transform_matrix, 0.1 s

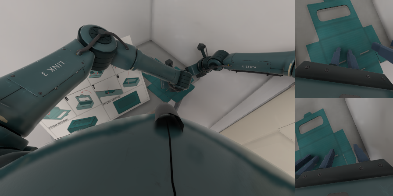R 611 -144 841, 48 35 -80, 59 -81 0, 60. L 537 -47 818, 58 17 -79, 28 -96 1, 22. Base. Head 7 57. Camera 98 9 1330, 54 7 -84, 12 -99 0
right matrix: 0.647 0.590 0.483 0.611 0.473 -0.807 0.353 -0.144 0.598 0.001 -0.801 0.841; gripper: 0.060
left matrix: 0.761 0.281 0.584 0.537 0.227 -0.960 0.166 -0.047 0.607 0.006 -0.794 0.818; gripper: 0.022
base: 0.000 0.000 0.000
head: 0.122 0.995

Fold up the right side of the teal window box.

right matrix: 0.647 0.590 0.483 0.612 0.473 -0.807 0.353 -0.145 0.598 0.000 -0.802 0.840
left matrix: 0.769 0.287 0.571 0.510 0.238 -0.958 0.161 -0.066 0.593 0.011 -0.805 0.812
